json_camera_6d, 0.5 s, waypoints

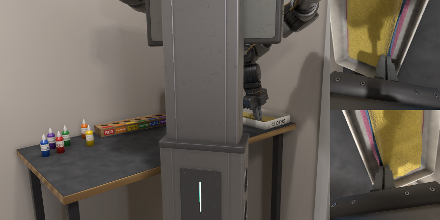R 393 38 1477, 26 89 38, 77 -43 48, 2. L 291 11 1616, 26 89 38, -76 43 -48, 2. Base. Camera 425, -4 -97 -23
{"right": {"position": [0.393, 0.038, 1.477], "rotation": [-0.589, -0.164, 0.792, 0.765, -0.429, 0.480], "gripper": 0.002}, "left": {"position": [0.291, 0.011, 1.616], "rotation": [0.590, 0.161, -0.791, -0.764, 0.429, -0.482], "gripper": 0.002}, "base": [0.000, 0.000, 0.000]}

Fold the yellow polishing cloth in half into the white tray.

{"right": {"position": [0.394, 0.038, 1.477], "rotation": [-0.588, -0.163, 0.792, 0.765, -0.430, 0.479], "gripper": 0.016}, "left": {"position": [0.291, 0.011, 1.616], "rotation": [0.590, 0.162, -0.791, -0.764, 0.430, -0.482], "gripper": 0.016}, "base": [0.000, 0.000, 0.000]}
